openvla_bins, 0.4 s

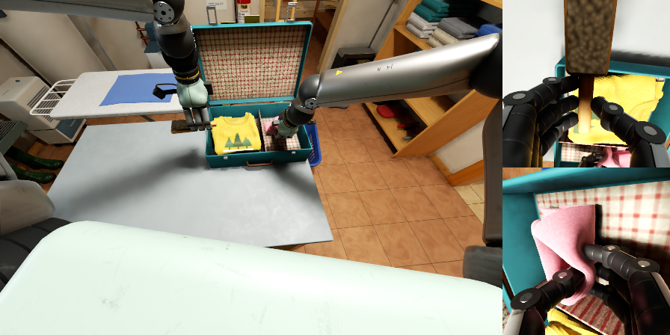R 126 -163 706, -5 -2 100, 9 100 2, 7, tips 0 -10 144, 23 7 145, 0 14 148, -23 6 145. L -157 -145 540, -1 53 85, -13 -84 53, 11, tips 0 14 144, 23 -16 146, 0 -15 146, -23 -14 146. Base. Head 8 58. Camera 574, 0 -53 -85

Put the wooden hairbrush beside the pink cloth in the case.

128 136 129 128 128 128 0 128 128 128 128 128 128 128 128 128 128 128 128 128 128 128 128 128 128 0 128 128 128 128 128 128 128 128 128 128 128 128 128 128 128 128 128
